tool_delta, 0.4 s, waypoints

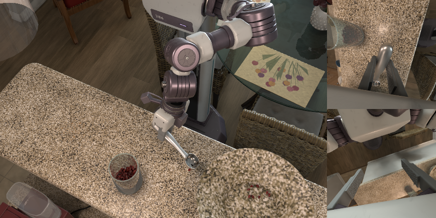R -121 690 948, 19 98 -2, 85 -18 -50, 104. L -47 954 493, -22 96 -15, 58 25 77, 26. Camera 1058, -4 85 52, 100 5 0

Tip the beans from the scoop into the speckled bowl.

R500499500500500500500 L508520549485469510474
